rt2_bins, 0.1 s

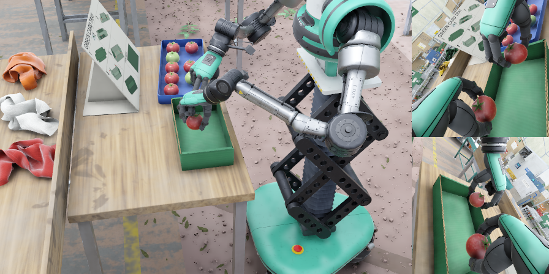R 420 20 105, 18 -1 -98, 65 75 11, 43, tips 15 17 124, 24 75 125, 6 75 125, -11 42 56, -22 42 51. L 473 157 105, 16 -1 -99, -67 73 -11, 43, tips 14 -16 124, 24 -75 126, 6 -73 125, -10 -42 56, -22 -42 51. Base. Camera 618 1382 1003, -11 -78 -61, -99 16 -2

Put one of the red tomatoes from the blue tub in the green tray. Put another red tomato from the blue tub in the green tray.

0 128 142 127 128 128 128 179 128 128 128 128 128 128 128 128 128 128 128 128 128 128 128 129 139 128 128 128 128 179 128 128 128 128 128 128 128 128 128 128 128 128 128 128 128 128 128 128
